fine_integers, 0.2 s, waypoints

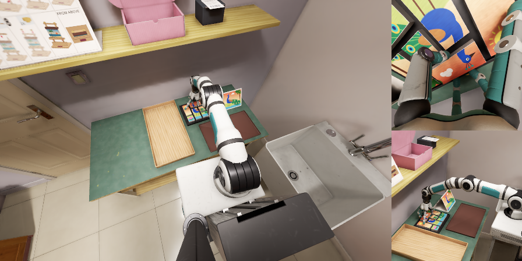R 781 -52 39, 3 -1 -100, 99 9 3, 56, tips 0 -35 147, 110 -36 132, 21 29 147, -22 30 147, -109 -36 133. Base. Camera 9 168 938, 48 -14 -87, -27 -96 0
78085,-5204,3918,20938,23026,246,5627,0,-3522,14725,10980,-3605,13197,2129,2929,14737,-2191,2978,14683,-10897,-3610,13264,0,0,0

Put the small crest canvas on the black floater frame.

78093,-5222,3297,20941,23027,243,4081,0,-3216,14634,11054,-3650,13125,2081,2648,14613,-2161,2792,14650,-10896,-3617,13283,-9,-23,1
